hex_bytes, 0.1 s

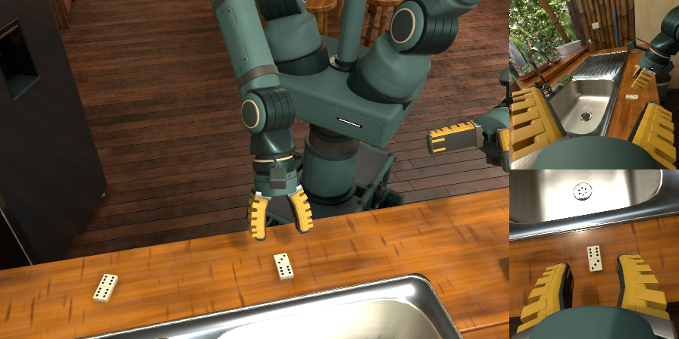R 42 571 483, 11 84 -52, -98 0 -21, 52. L 314 431 509, -82 7 -57, -51 39 77, 87. Camera 653, 0 67 74, 100 0 0

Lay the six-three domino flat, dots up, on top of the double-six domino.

7F57F68428008008006A28008007FF800800800009
